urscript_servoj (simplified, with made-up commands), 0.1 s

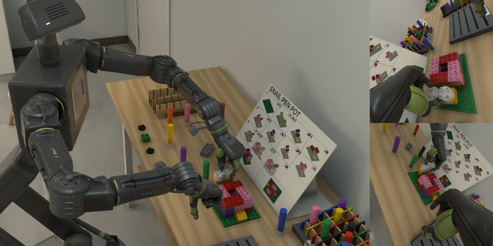R joints 84 66 -91 94 106 -51 -33, 506 -286 126, 1 -1 -100, 58 81 0, 27, tips 15 18 125, 15 76 125, 7 43 74, -10 40 66, -21 39 59. L joints 77 13 -85 72 62 -53 26, 589 -47 85, -1 0 -100, -79 61 1, 14, tips 16 -27 124, 15 -67 125, 6 -45 63, -10 -43 56, -22 -42 50. Torso joints 373. Base. Camera 489 -1398 1143, -3 84 -54, 100 4 2
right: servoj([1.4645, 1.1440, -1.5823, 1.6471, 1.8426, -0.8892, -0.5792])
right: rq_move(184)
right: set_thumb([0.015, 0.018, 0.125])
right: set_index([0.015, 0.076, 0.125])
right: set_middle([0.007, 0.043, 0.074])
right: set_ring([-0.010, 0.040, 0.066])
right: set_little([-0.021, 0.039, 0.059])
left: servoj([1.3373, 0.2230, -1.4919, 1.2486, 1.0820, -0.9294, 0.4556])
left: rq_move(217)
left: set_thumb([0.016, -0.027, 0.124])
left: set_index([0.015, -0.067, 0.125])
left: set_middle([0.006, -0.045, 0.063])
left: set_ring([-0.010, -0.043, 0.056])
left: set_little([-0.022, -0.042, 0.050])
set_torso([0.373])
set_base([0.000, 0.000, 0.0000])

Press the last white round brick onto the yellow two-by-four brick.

right: rq_move(165)
right: set_thumb([0.015, 0.010, 0.126])
right: set_index([0.015, 0.085, 0.126])
right: set_ring([-0.010, 0.041, 0.065])
left: servoj([1.3341, 0.2242, -1.4938, 1.2484, 1.0812, -0.9286, 0.4554])
left: rq_move(255)
left: set_thumb([0.017, -0.049, 0.117])
left: set_index([0.019, -0.044, 0.117])
set_base([0.000, 0.000, 0.0004])
